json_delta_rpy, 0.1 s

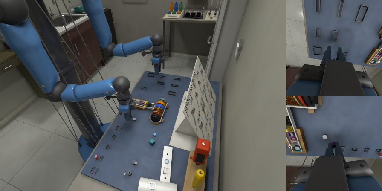R 380 -123 916, 0 -1 -100, 23 -97 1, 11. L 424 274 953, 0 0 -100, -1 -100 0, 22. Base. Camera 691 -586 1566, -31 67 -68, 93 35 -8

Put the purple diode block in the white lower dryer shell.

{"right": {"position": {"x": 3.2, "y": 25.2, "z": 1.9}, "rotation": {"roll": 0.0, "pitch": 0.0, "yaw": -2.2}, "grip": 0.09}}
